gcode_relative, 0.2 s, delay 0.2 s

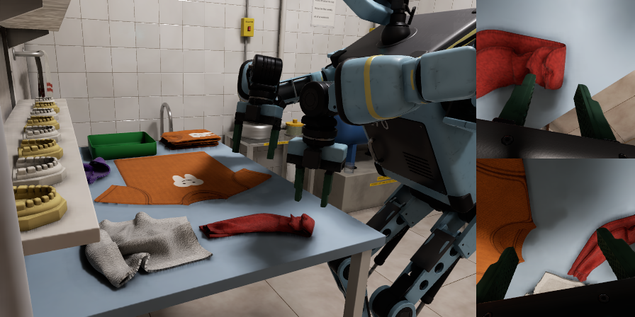R 503 -33 888, 19 16 -97, -66 75 0, 90. L 449 180 839, 3 -1 -100, -70 71 -2, 45. Base. Camera 828 797 1129, -31 -91 -28, -95 32 3

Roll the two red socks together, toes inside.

T2 G91 G1 X-7.0 Y7.3 Z-8.5 A-2.6 B-2.9 C0.0 S45.2
